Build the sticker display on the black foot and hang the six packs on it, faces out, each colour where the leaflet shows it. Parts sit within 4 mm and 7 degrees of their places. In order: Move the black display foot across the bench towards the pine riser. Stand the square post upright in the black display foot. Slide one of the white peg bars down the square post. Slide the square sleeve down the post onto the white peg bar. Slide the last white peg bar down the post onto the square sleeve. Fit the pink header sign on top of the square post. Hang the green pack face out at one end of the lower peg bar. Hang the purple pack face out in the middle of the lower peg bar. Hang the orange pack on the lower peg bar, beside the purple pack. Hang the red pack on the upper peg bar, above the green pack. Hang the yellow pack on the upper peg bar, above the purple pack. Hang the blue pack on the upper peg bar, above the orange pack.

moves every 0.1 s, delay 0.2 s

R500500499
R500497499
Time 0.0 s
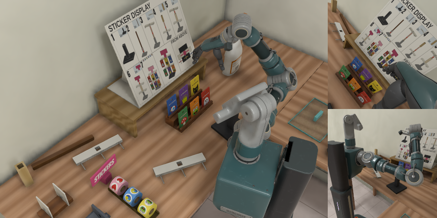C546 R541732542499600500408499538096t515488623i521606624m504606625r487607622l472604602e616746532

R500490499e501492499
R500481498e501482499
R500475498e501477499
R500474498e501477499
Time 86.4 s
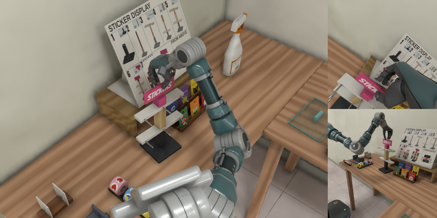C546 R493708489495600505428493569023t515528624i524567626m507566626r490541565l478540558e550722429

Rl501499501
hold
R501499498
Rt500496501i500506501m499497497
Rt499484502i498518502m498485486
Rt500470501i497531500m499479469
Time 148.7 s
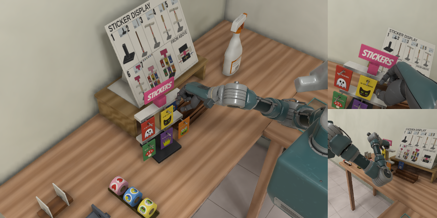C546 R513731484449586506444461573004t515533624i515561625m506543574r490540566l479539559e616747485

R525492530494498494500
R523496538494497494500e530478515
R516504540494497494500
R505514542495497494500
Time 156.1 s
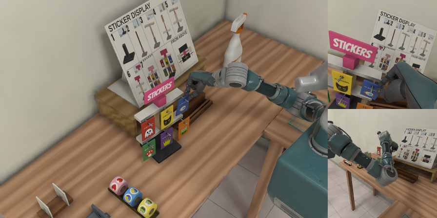C546 R520735502459591496443478579000t515537625i516554626m506543569r490542561l478541555e625740491

R500496498t500495500i499507500m500500502r500500502l500500502
R500494498t500498499i499505499m500500504r500499503l501499503
R500494498m500500502r500498503l501498503
R500496498m500500502r500499503l501499503
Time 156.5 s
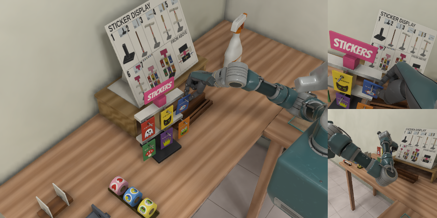C546 R520734502459591495443478579002t515534625i516558626m506543569r490542561l478541555e625740491

Rm500500502
Rr500500502
R500499498
Rm500500501
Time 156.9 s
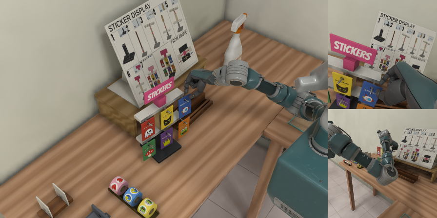C546 R520732502459591495443478579004t515533624i516561625m506543573r490540565l479539559e624739491

hold
hold
hold
hold
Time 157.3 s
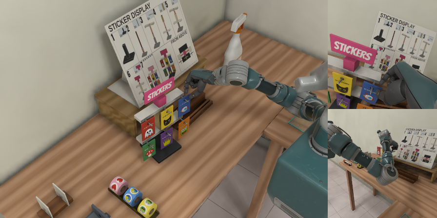C546 R520732501459591495443478579004t515533624i516561625m506543574r490540566l479539559e624739491

R503498495502500502500
R507495490504500503500
R516495479504500502500
R522497469
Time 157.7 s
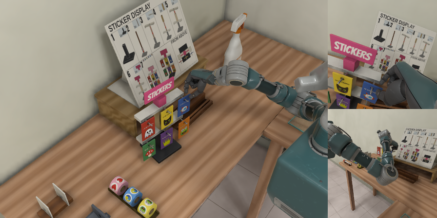C546 R520732501458591496443477579004t515533624i516561625m506543574r490540566l479539559e625739491

R520505466503501499500
R513513469506503497500
R506527474509504496500e503511491
R502539478511504495500
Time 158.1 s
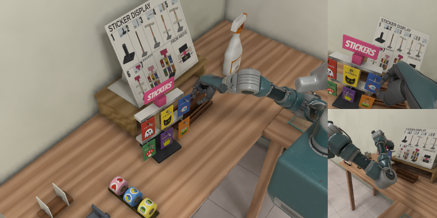C546 R528732491457590501444472578004t515533624i516561625m506543574r490540566l479539559e630741489

R501548482512504494500
R501552485513505494500
R501554487514505495500
R500552488514504495500e506517480
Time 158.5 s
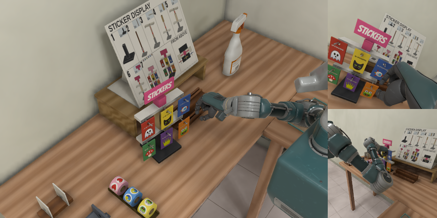C546 R530746483463591516446465577004t515533624i516561625m506543574r490540566l479539559e631748484

R500542490512503496500e503512485
R500530493509503497500e501509489
R500516496
hold
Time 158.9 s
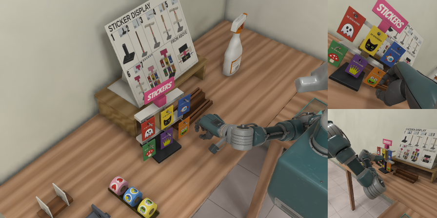C546 R530767480471589535448454572004t515533624i516561625m506543574r490540566l479539559e633755476

hold
hold
hold
hold
R500499500
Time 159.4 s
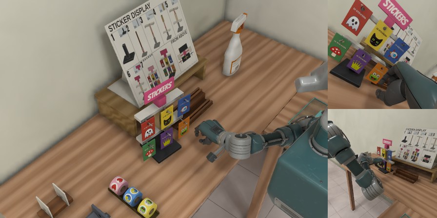C546 R530771479472588539449452571004t515533624i516561625m506543574r490540566l479539559e633757474

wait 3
Rt500499501i500502501m500500501
Rt499489503i500513503m499501512
Rt499474502i502527502m498513533
Rt500462500i505534500m498542547
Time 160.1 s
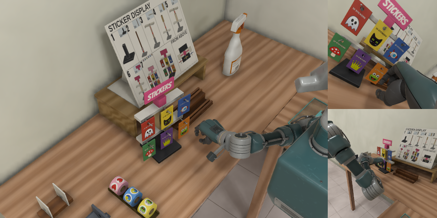C546 R531771480472588539449452571006t515532624i516562626m506543575r490540566l479539559e633757474

Rt501465496i505530496m500554538
Ri506520496m502549518
Rm502528502
Rm501512499
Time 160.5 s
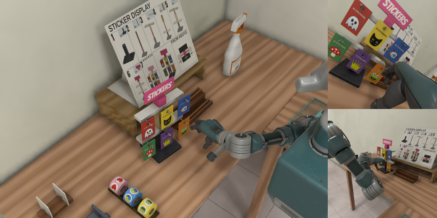C546 R531771480472588539449452571075t515497626i520597627m504578623r490540566l479539559e633757474

hold
R499500500m500502500
R494501504
R490501509
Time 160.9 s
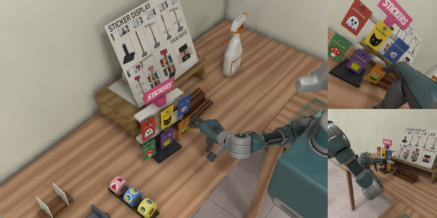C546 R531771480472588539449452571096t515488623i523606624m506606625r490540566l479539559e633757474

R489502510
R491501510
R493500506
R496499503
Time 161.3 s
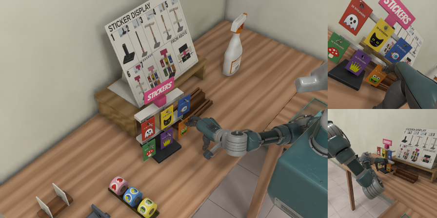C546 R527771483472588539449452571096t515488623i523606624m506606625r490540566l479539559e631756475

R498500500
hold
hold
hold
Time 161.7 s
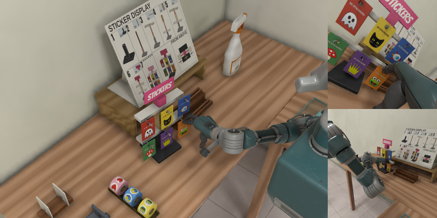C546 R525771485472588539449452571096t515488623i523606624m506606625r490540566l479539559e629756475

hold
hold
hold
hold
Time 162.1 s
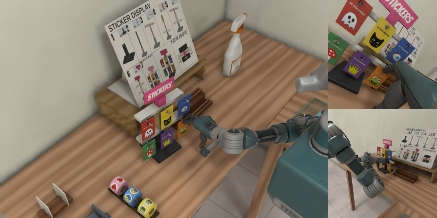C546 R525772485472588539449452571096t515488623i523606624m506606625r490540566l479539559e629756475

R507499491
R515498484e512500499
R522496482501499500500
R525493486
R531491491
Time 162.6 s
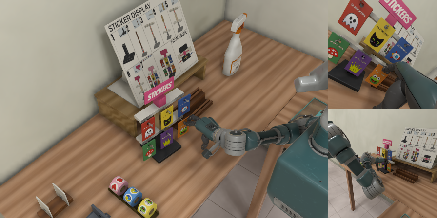C546 R528771482472588539449452571096t515488623i523606624m506606625r490540566l479539559e631757475

R535489494
R532490496
R523492497e522488505
R511496498e511492504
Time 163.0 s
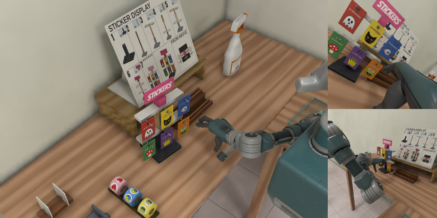C546 R540768479472587539448451570096t515488623i523606624m506606625r490540566l479539559e642754475

R503499498e504496502
R500500498
hold
hold
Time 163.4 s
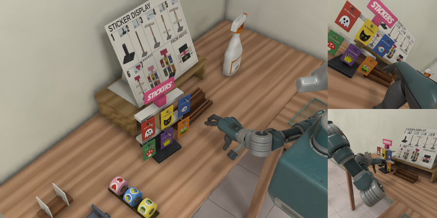C546 R546766479472587539448452571096t515488623i523606624m506606625r490540566l479539559e648751476

hold
hold
hold
hold
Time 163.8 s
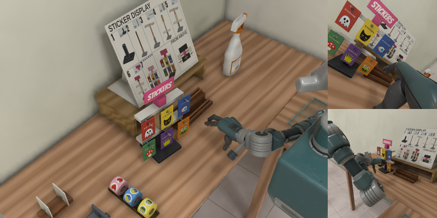C546 R547766478472588539448452571096t515488623i523606624m506606625r490540566l479539559e648751476

hold
hold
hold
hold
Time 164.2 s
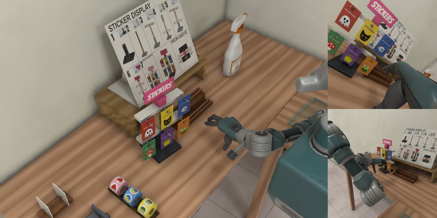C546 R547766478472588539448452571096t515488623i523606624m506606625r490540566l479539559e648751476

done
